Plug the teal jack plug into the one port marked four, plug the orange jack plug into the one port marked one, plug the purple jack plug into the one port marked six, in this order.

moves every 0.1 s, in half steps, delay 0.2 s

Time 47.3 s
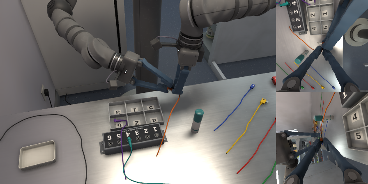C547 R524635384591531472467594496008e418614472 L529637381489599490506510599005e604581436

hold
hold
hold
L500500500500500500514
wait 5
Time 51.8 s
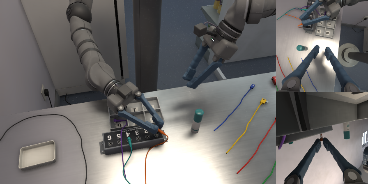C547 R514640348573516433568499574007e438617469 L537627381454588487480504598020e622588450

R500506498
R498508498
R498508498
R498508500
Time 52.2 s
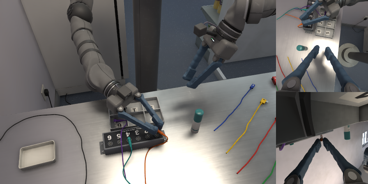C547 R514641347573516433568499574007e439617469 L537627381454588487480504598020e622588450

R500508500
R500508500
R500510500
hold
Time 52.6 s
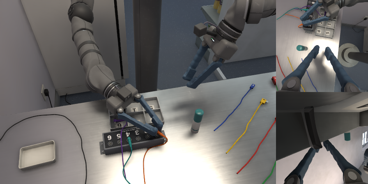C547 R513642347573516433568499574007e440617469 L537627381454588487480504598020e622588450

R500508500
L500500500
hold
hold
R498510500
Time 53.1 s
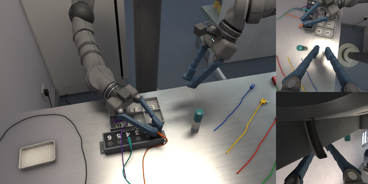C547 R513643347573516433568499574007e440617469 L537627382454588487480504598020e622588450

R498512500
R498516500
R498518500
R498520502
R498524502502500502500
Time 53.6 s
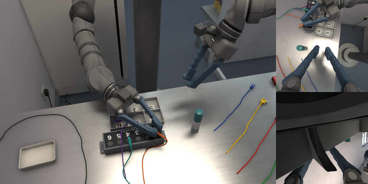C547 R513644347573516433568499574007e441617469 L537627382454588487480504598020e622588450

R498526502
R498528502
hold
hold
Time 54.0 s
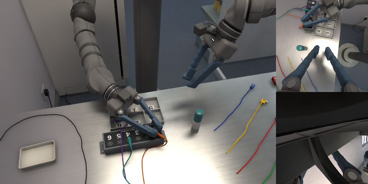C547 R513645347573515433568499574007e442617469 L537627382454588487480504598020e622588450

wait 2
R498514500
R498508500
R498504500
R500498500
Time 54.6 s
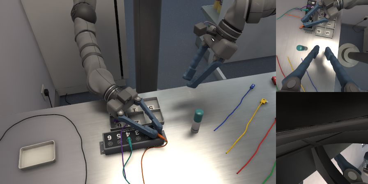C547 R513646347573516433568499574007e442617469 L537627382454588487480504598020e622588450

hold
hold
hold
hold
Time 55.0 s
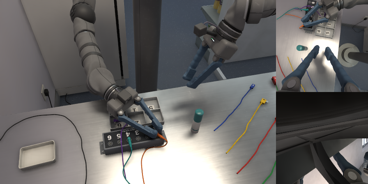C547 R513646347573517433568499574007e442617469 L537627381454588487480504598020e622588450

R500498500500500500510
R500498500500500500507
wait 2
R498500500
hold
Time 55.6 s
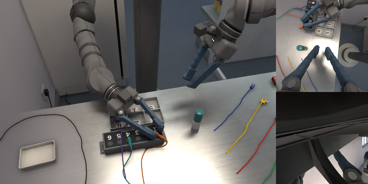C547 R513645347573517433568499574017e441617469 L537627382454588487480504598020e622588450

hold
hold
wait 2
R496494502 L500500500500500500493
R492484506
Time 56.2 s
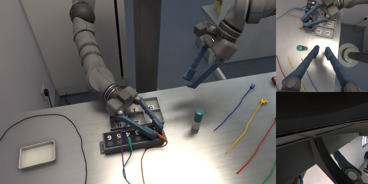C547 R513645347573517433568499574014e441617469 L537627382454588487480504598020e622588450

R482466514
R476450524498498502500
R466440540490494508500
R464440554480488516500
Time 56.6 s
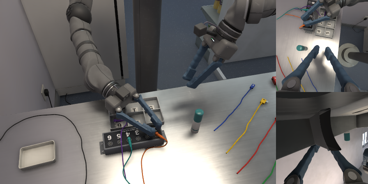C547 R511642349573517433568499573014e437618469 L537627381454588487480504598015e622588450

R468454568466480528500
R472468576452472538500 L496500500
R476484580444466546500 L482502494500498500500
R476490582438462550500 L462506488500498502500
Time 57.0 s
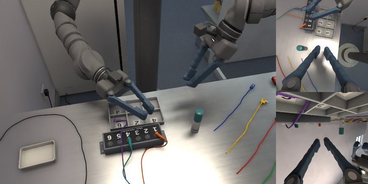C547 R506633357575517436562515577014e421616472 L537627382454588487480504598013e622588450

R478492580438462552500 L430510478502498504500
R478494578438464550500 L404514468502498506500
R478494578438464550500 L378516460500496508500
R478496580438462552500 L364516456500496510500
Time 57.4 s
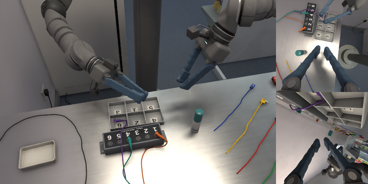C547 R502631371581520445537556575014e409617478 L530628379453587487479503598013e619590447

R478494580436462554500 L360518456500496510500
R476494580436462554500 L362518458500496508500e388528456
R476496580436462552500 L372528462500494508500
R478494576440464550500 L384538464
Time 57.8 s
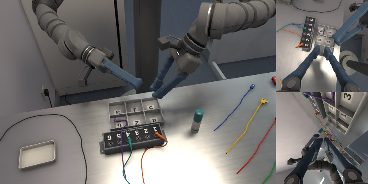C547 R499630384584527454502585553014e399615483 L508631373449585487477500597013e603593438

R482498562452470542500 L410554472498496506500
R486498544464478530500 L436564480
R492500526480486518500 L460562488
L476550492
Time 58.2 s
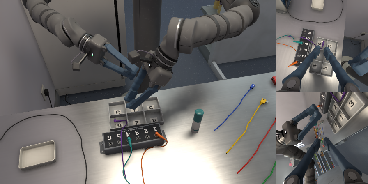C547 R495629395584536459470593522014e390609487 L490638367446583487475499597013e585597433

R500498504 L486530496
hold
hold
hold
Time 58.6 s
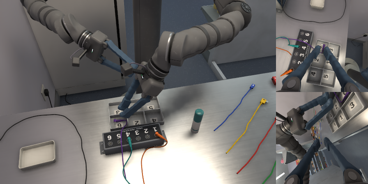C547 R495629398583539460464592514014e387607488 L486645366446583486474500597013e580601434

hold
L492512498500508504500
L484524498498514508500
L476536498498518510500
L474538496498518510500
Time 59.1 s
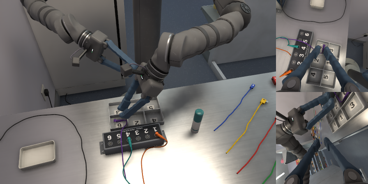C547 R495629398583539461464592514014e387607488 L486646366445583486475500597013e580602434

L476534496
L478530496498508504500
L486520494
L494512490
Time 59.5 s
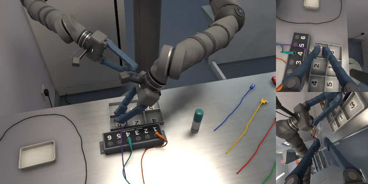C547 R495629397583539461464592515014e387607488 L482652366440580491485499599013e575605434

L500504490
L502502490
L500502498
L498502506
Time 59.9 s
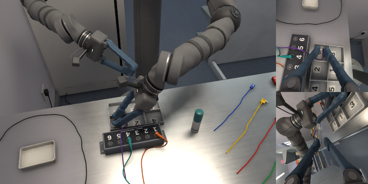C547 R495629398583539461464592515014e387607488 L480654364439579492486500599013e573605434

L498504508
L498508508
L500510504
L500514502
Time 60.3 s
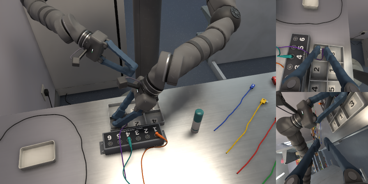C547 R495629398583539461464592515014e387607488 L480655365439579492486500599013e573606434

L500514502
hold
hold
hold
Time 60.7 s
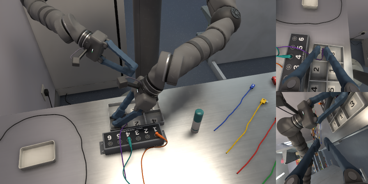C547 R495629398583539461464592515014e387607488 L480655365439579492486500599013e573606435

hold
hold
L500504502
L500498502
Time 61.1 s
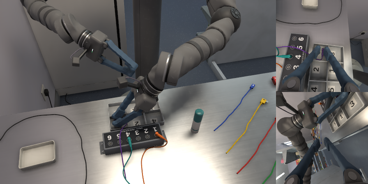C547 R495629398583539461464592515014e387607488 L480655365439579492486500599013e573606435

hold
L500502500
L500502496
L502502492
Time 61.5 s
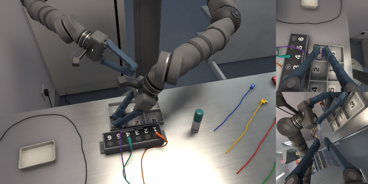C547 R495629398583539461464592515014e387607488 L480655365439579492486500599013e573606435

L502502490
hold
L500502500
L498502506
